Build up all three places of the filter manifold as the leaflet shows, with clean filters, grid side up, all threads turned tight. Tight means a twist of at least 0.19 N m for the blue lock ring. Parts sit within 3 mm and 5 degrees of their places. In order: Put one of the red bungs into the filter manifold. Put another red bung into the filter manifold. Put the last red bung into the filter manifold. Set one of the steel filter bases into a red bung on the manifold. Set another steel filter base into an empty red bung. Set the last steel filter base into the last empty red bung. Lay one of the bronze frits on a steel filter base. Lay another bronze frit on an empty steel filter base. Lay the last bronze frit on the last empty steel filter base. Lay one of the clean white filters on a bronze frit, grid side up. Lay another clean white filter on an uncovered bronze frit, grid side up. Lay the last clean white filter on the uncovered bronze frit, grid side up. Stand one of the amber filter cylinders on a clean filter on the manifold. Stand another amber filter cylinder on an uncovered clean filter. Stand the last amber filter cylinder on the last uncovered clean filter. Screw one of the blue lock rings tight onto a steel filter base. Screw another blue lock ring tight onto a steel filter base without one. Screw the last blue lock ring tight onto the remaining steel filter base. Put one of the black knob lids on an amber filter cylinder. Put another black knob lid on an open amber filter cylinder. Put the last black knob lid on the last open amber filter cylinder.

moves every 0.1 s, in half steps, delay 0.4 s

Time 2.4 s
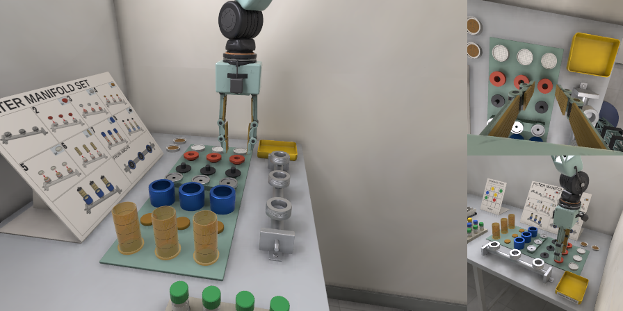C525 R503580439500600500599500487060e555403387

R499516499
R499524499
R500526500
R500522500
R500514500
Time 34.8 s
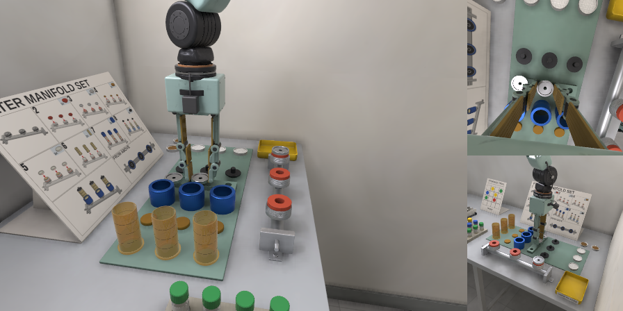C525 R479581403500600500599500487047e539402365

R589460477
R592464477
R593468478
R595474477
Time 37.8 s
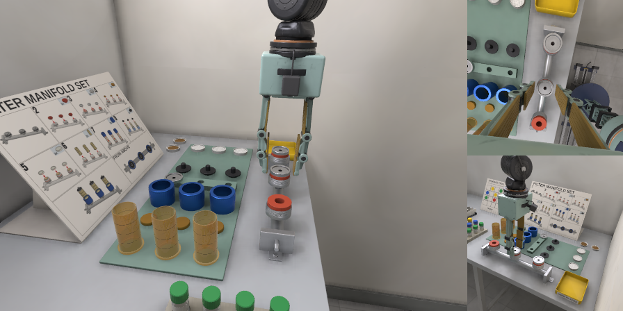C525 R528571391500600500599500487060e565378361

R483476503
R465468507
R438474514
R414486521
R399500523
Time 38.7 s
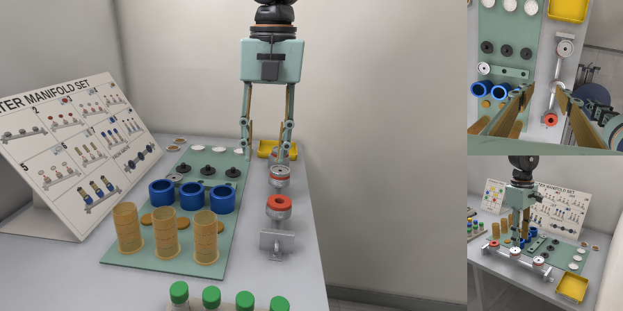C525 R515564394500600500599500487060e563378358

R399522523
R399526523
R404530522
R414536521
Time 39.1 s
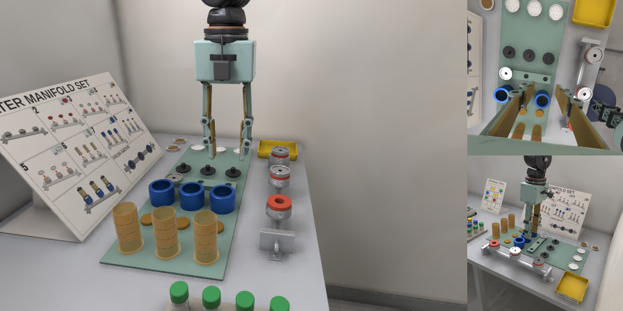C525 R491566399502600499599498487060e548390360

R426536517
R450534512
R472528508
R490518504
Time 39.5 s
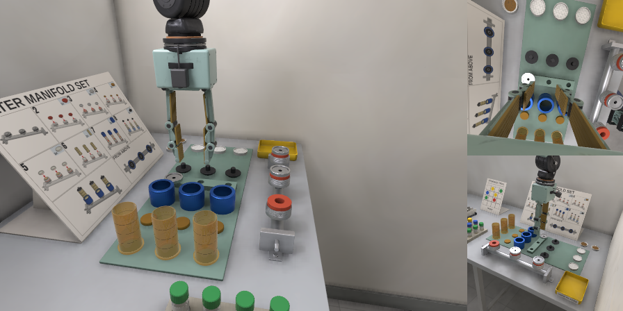C525 R470572404502600499599498487060e536403362

R496508501
R500502500
hold
hold
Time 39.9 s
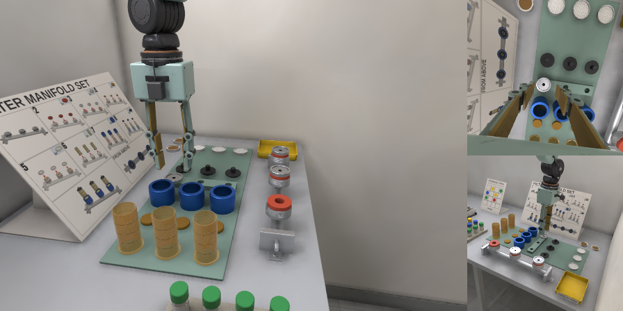C525 R460578406501600499599498487060e531410364

R500508500
R499516501
R499526501
R500528500
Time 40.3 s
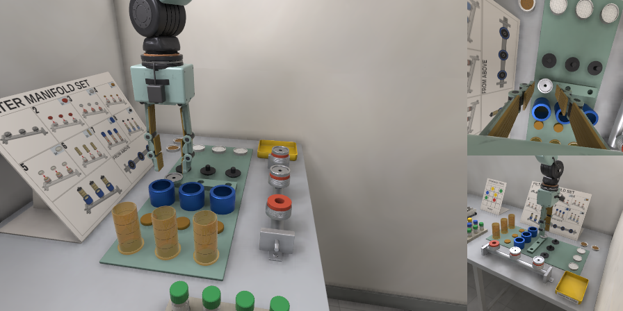C525 R460579406500600500599500487060e531410364

R500524500
R500512500
R500504500
hold
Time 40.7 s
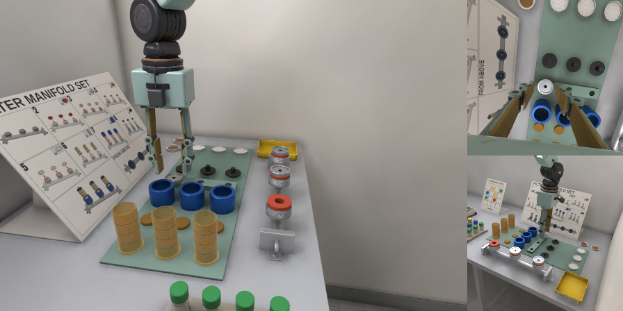C525 R460583406500600500599500487060e529413365

hold
hold
R500500500500500500482
hold
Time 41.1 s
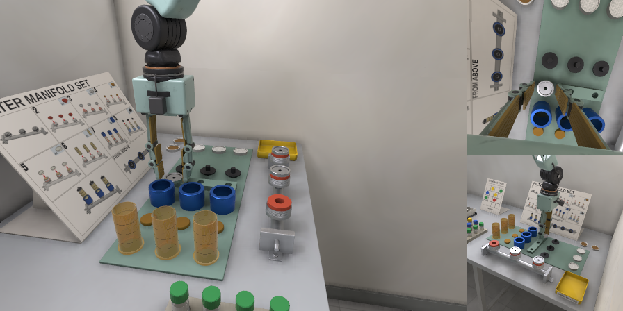C525 R460585406500600500599500487060e529414365

hold
hold
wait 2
R500498500500500500494
R500494500
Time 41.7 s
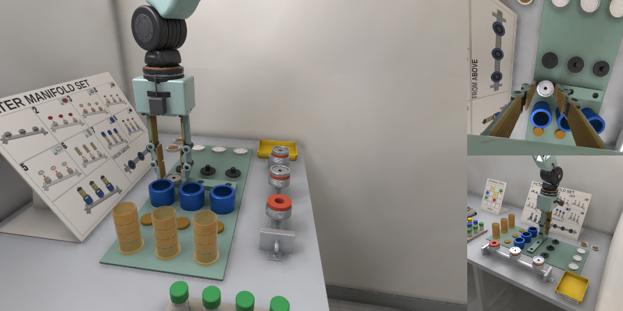C525 R460585406500600500599500487047e529414365

R500486500
R503468497
R511450492
R536442473
R557446458
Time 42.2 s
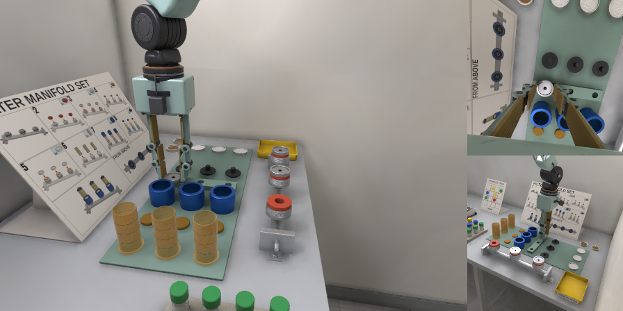C525 R460584406500600500599500487047e529413365

R574454447
R580462444
R581472443
R581476440
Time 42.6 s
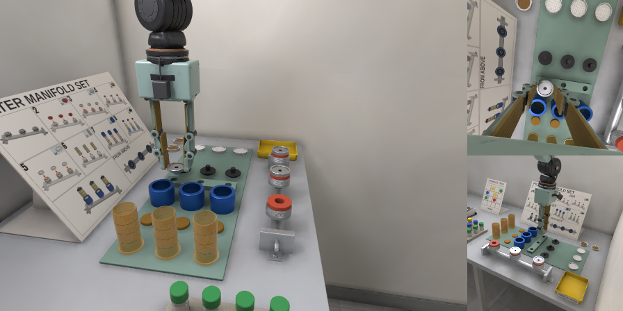C525 R467573401499600501599501487047e537401360

R581480440
R582484441
R584486440
R584488440
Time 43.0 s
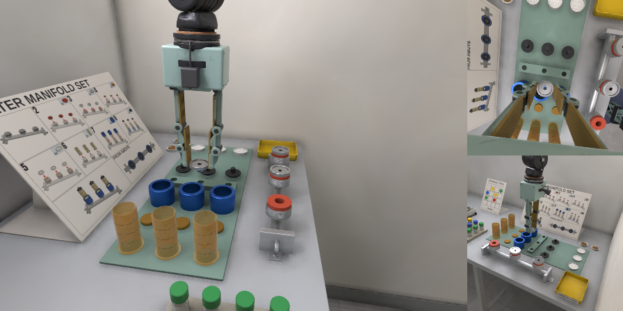C525 R484567389498600501599502487047e547387353

R584492440
R582496441
R575500445
R567502451
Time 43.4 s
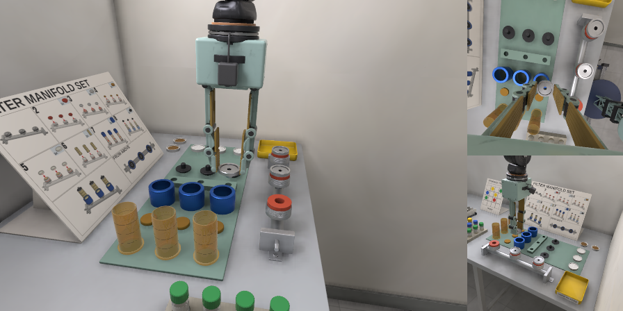C525 R502563376498600501599502487047e556377346

R547506465
R530510479
R513510490
R504508496
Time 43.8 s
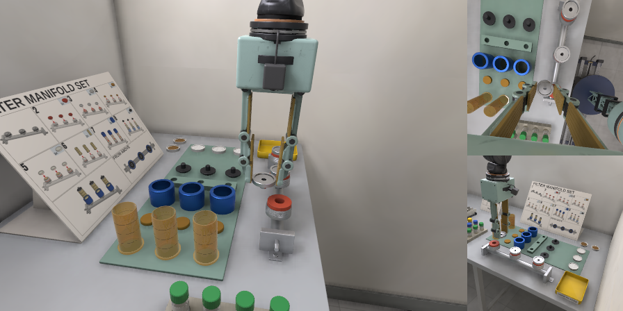C525 R519563365498600501599502487047e563371341

hold
hold
hold
R501506501
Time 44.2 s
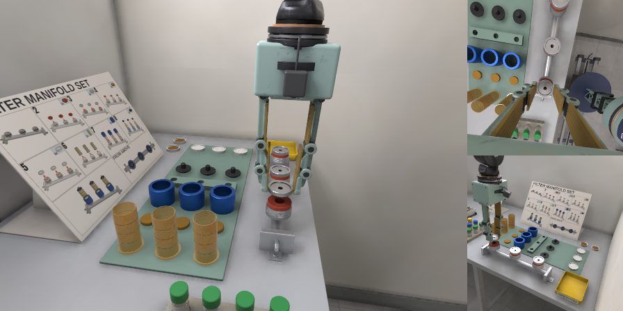C525 R523565362500600500599500487047e563371341

R501514501
R500522500
R500524500
R500518500
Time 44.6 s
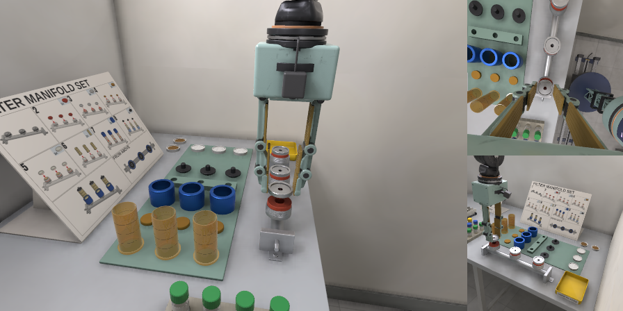C525 R523565362500600500599500487047e562371341

R500512500
hold
hold
hold
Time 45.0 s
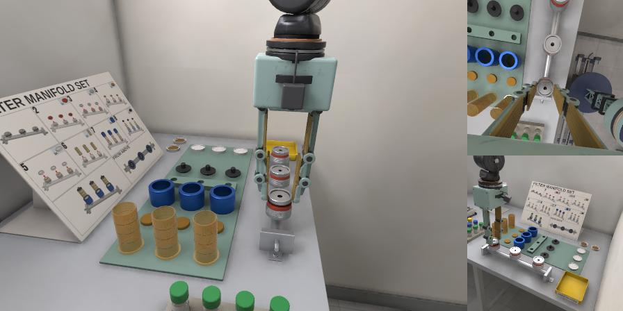C525 R523570362500600500599500487047e558375343

hold
R500500500500500500512
hold
hold
hold
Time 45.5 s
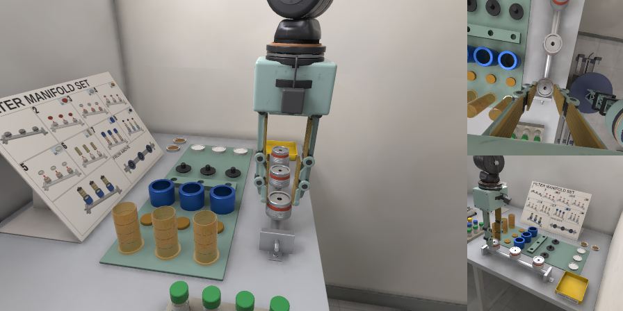C525 R523571362500600500599500487047e558375343

R500496500
R500492500
R490480499
R472468500
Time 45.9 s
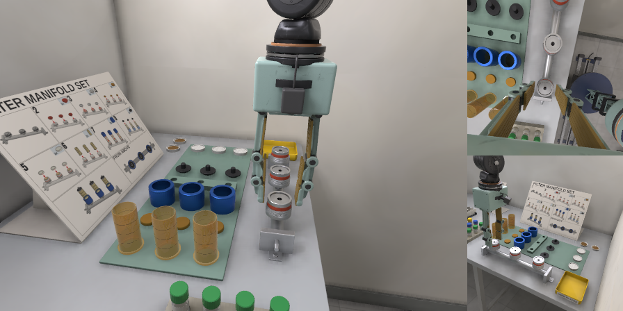C525 R523571362500600500599500487059e558375343

R442470501
R415486502
R398510502
R398532502
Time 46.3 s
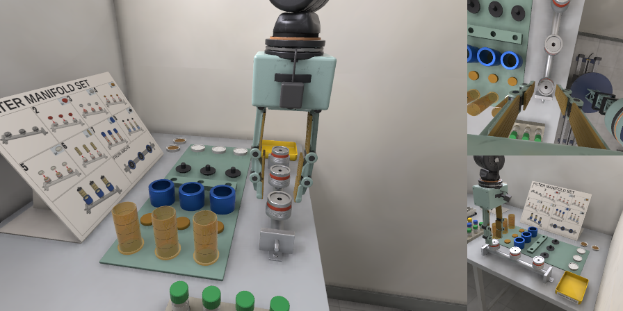C525 R520567361500600500599500487059e560373341

R414554501
R436570501
R460566500
R480554500
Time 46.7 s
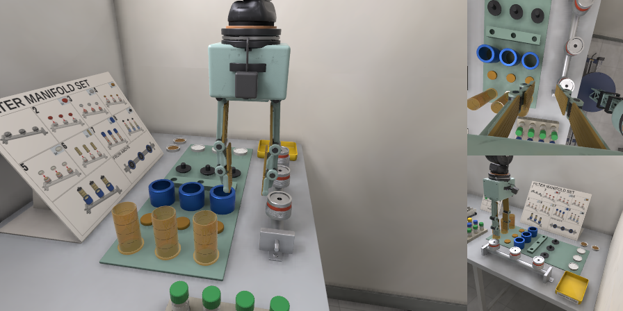C525 R501567362501600500599499487059e551379339

R496534499
R500516500
R503506500
hold
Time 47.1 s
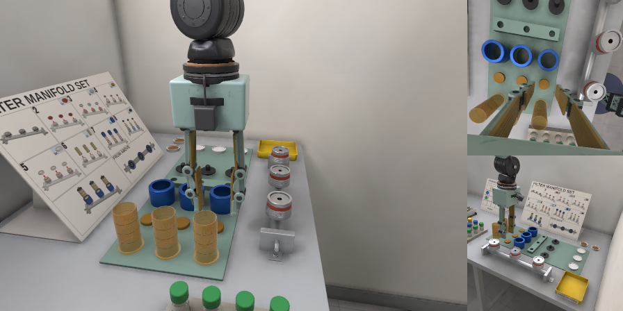C525 R491581362502600500599498487059e538390342

hold
hold
R499508501500500500490
R499516501
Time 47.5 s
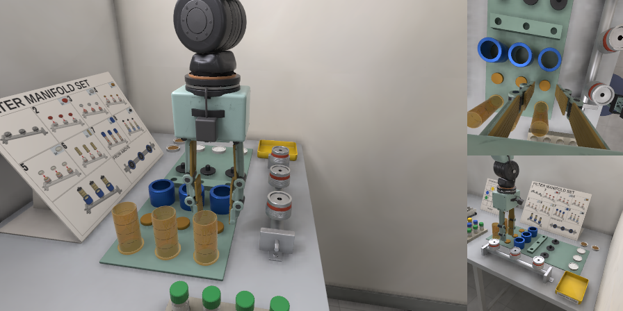C525 R491583362500600500599500487059e537391342

R499524501
R500526500
R499520499
R499512499
R500504500
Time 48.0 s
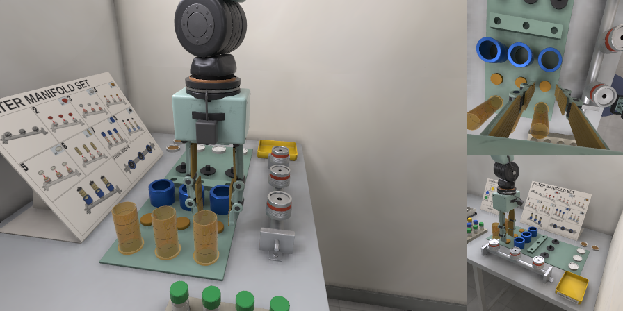C525 R491585362500600500599500487049e535394343

hold
hold
hold
R500500500500500500482
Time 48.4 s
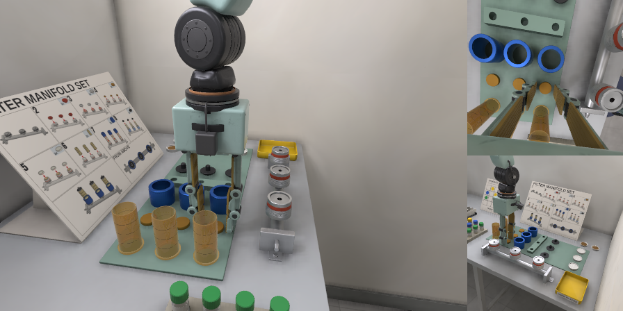C525 R491589362500600500599500487049e534396344

hold
hold
hold
hold
hold
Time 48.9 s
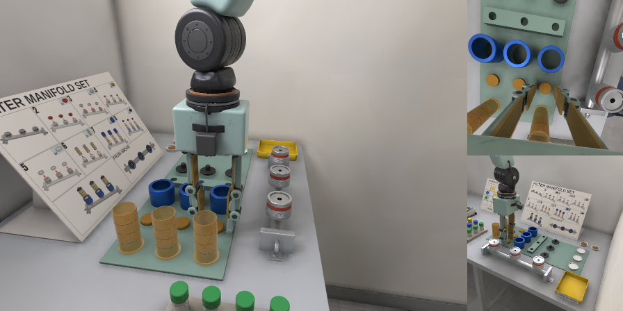C525 R491589362500600500599500487048e534396344

R500498500
R500492500500500500496
R501478501
R504458504
R513438516
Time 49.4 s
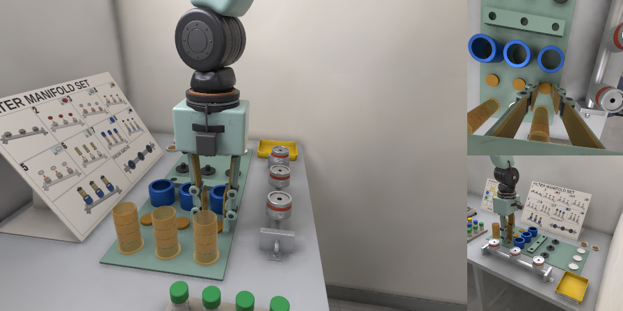C525 R491589362500600500599500487035e534396344

R524426536
R538428553
R548440565
R553452574
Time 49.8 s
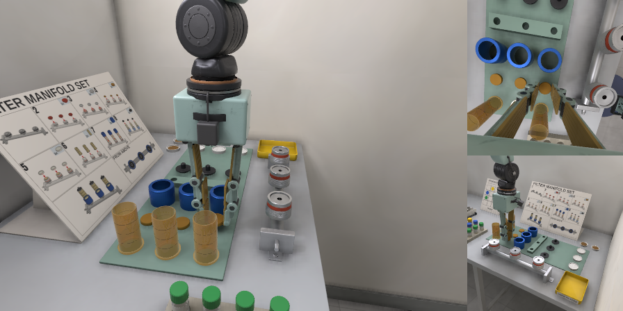C525 R492580363500600500599500487035e540389343

R555464578
R557474581
R559482582
R560488584
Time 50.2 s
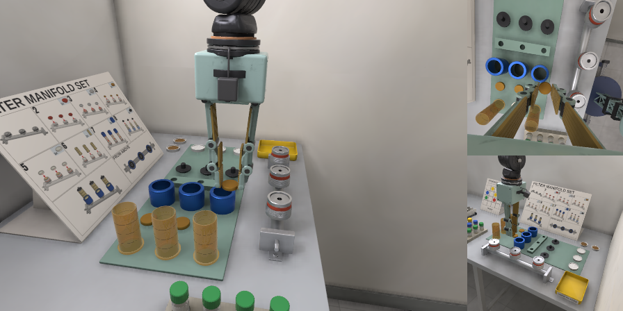C525 R501567376499600499599501487035e554380348

R560494584
R560498584
R562504585
R557508581
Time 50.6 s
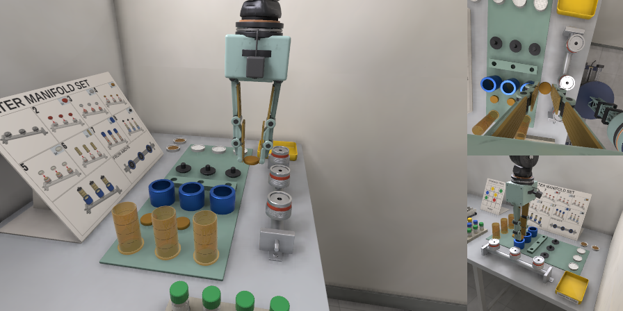C525 R513562394499600499599501487035e564377358

R552514572
R541516555
R527518538
R514514520
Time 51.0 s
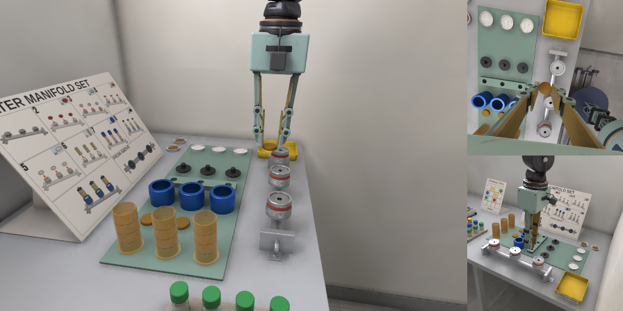C525 R526562412499600498599501487035e572378369

R506510509
R501506501
hold
hold
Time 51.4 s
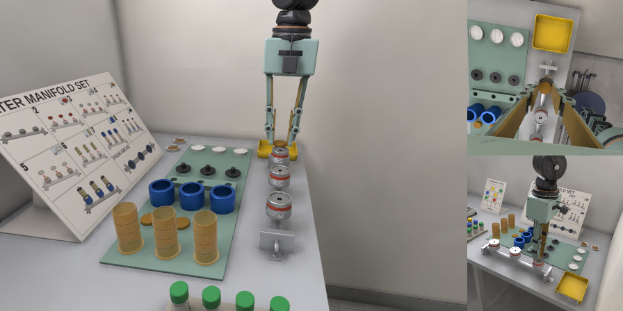C525 R532565421499600499599500487035e574381375

hold
R500504500
R500508500
R500512500
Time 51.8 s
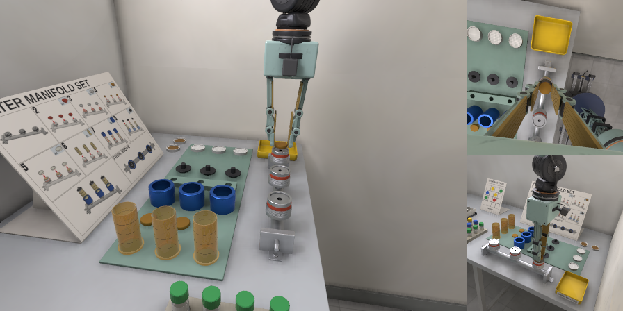C525 R532566421500600500599500487035e574381375

R500512500
R500510500
R500506500
hold
hold
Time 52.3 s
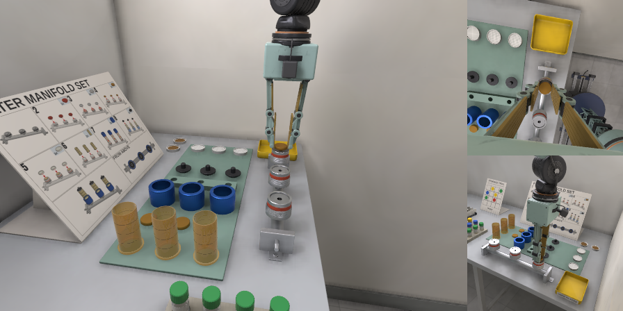C525 R532568421500600500599500487035e573382377

R500500500500500500515
hold
hold
hold
hold
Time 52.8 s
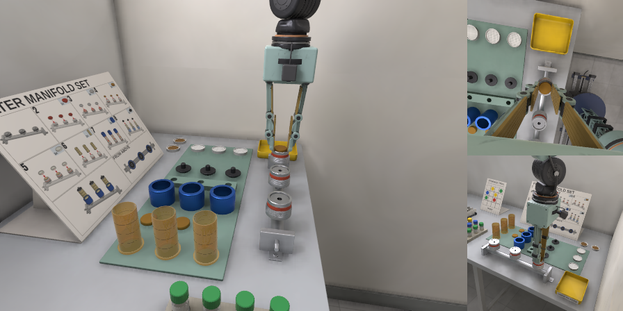C525 R532569421500600500599500487035e572383377

hold
R500498500
R500492500
R492482491
R479472479
R458474460
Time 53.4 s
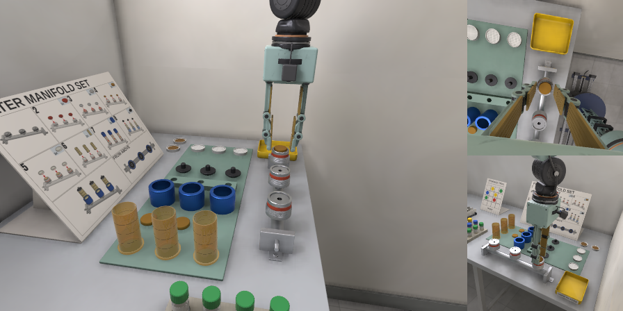C525 R532569421500600500599500487050e573383377

R438484443
R424496432
R421502429
R421508429
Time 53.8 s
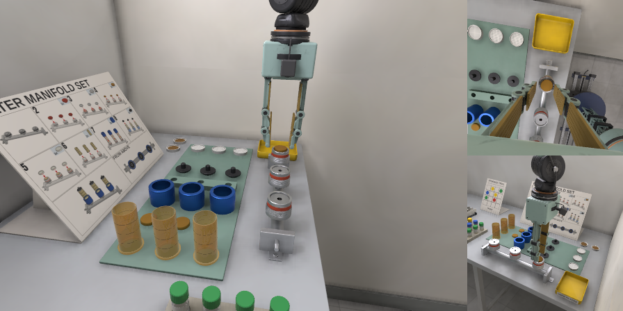C525 R529565418500600500599500487050e572380372

R421512429
R423516427
R424518429
R423522430
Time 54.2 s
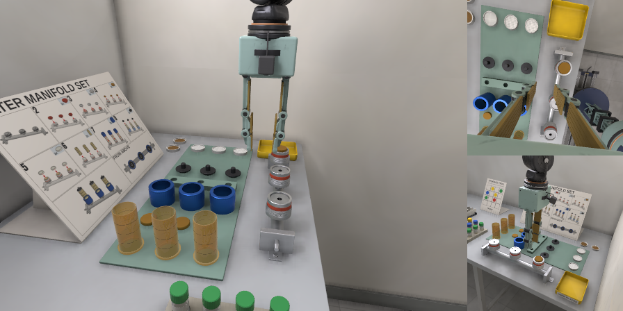C525 R514564403501600501599499487050e562380361

R424524429
R425530430
R425532433
R431538436
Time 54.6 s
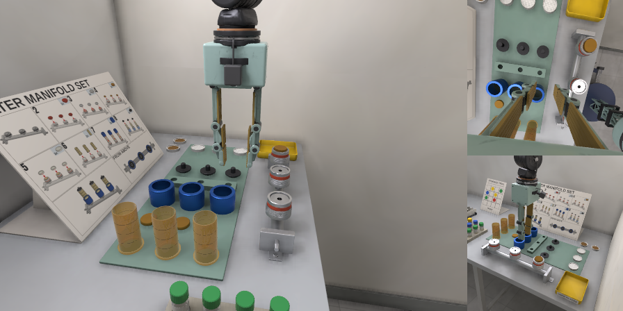C525 R497567388501600501599499487050e550385352

R438542443
R455542457
R470536476
R489526489
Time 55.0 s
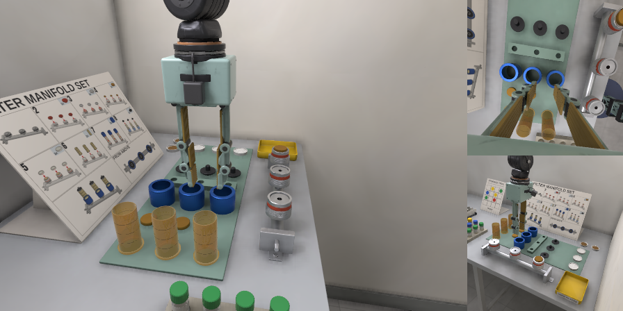C525 R481573373502600501599499487050e538391344

R496514499
R500506500
hold
hold
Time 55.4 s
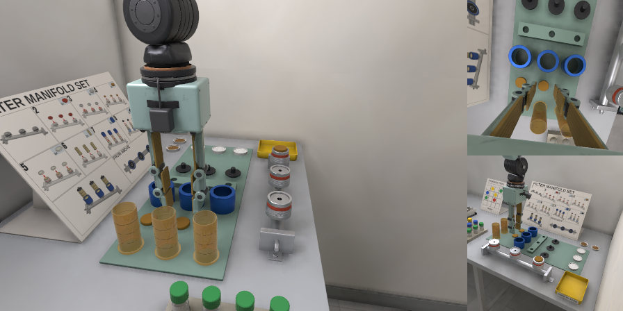C525 R473582364502600501599499487050e531398341

hold
R500508500
R500516500
R499524499
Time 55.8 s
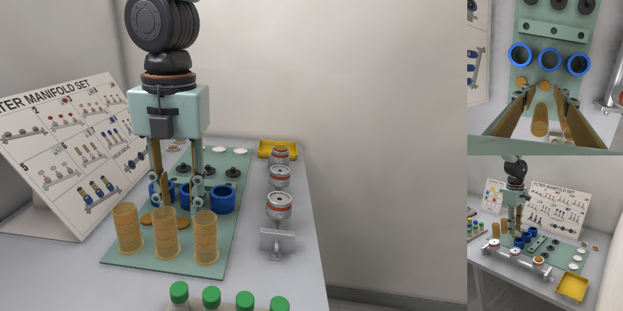C525 R473583364500600500599500487050e531398342

R499526499
R500520500
R500512500
R500504500
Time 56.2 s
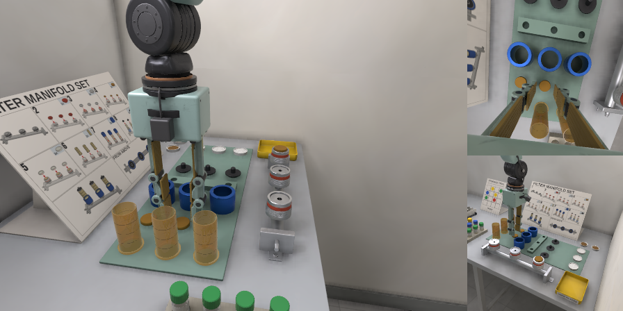C525 R473585364500600500599500487050e529400342

hold
hold
hold
R500500500500500500482
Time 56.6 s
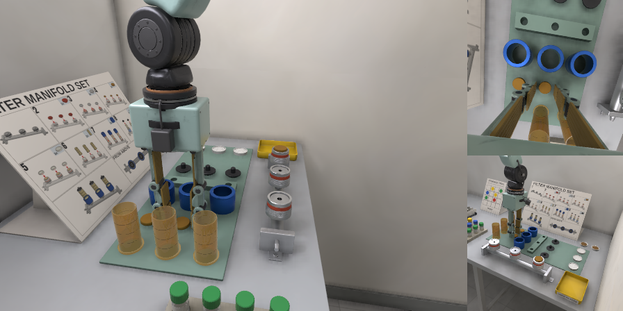C525 R473589364500600500599500487050e528402343

hold
hold
hold
hold
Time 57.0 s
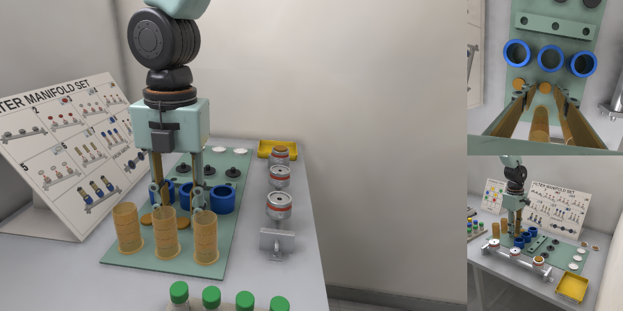C525 R473589364500600500599500487050e528402343

hold
R500500500500500500496
R500494500
R501484501
R511462506
R524444510
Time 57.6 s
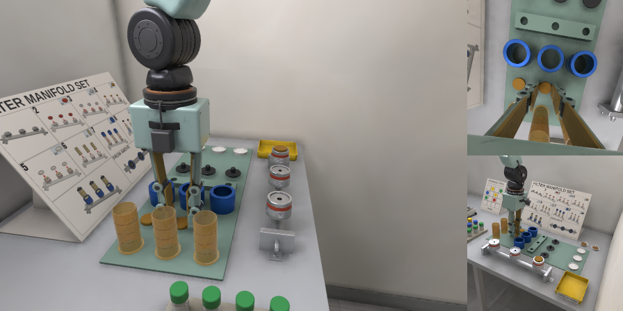C525 R473589364500600500599500487035e528402343

R548434523
R569436536
R586444542
R592456542
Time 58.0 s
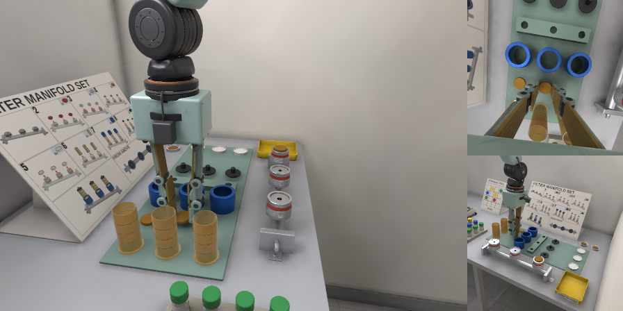C525 R475582365500600500599500487035e532396342

R596466546
R597472547
R597478547
R599484546
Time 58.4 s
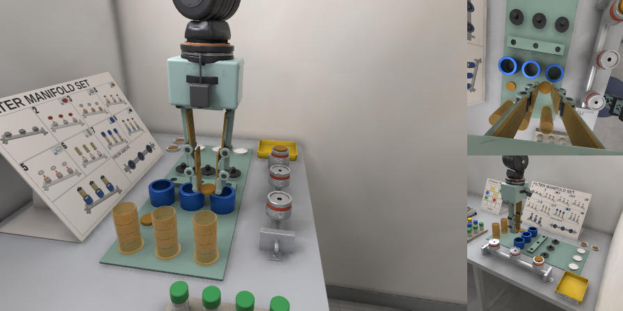C525 R492570374498600500599502487035e548384346

R594492544
R585500540
R563506530
R542510520
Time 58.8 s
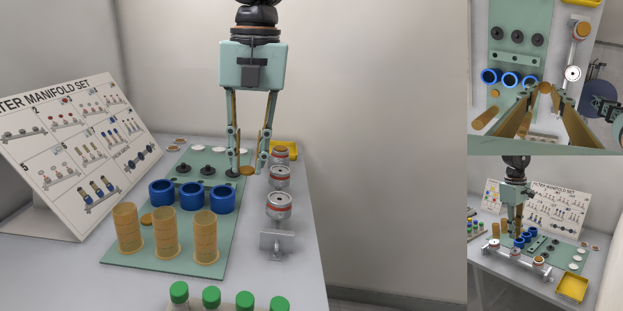C525 R513564384498600499599502487035e561376353

R520510511
R504508504
R500504500
hold
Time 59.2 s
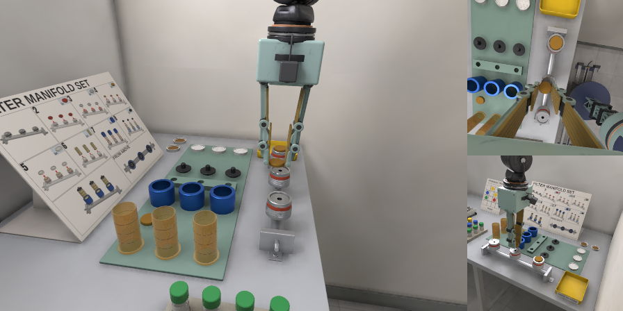C525 R527565391499600499599501487035e569375359

hold
hold
R500504500
R500508500
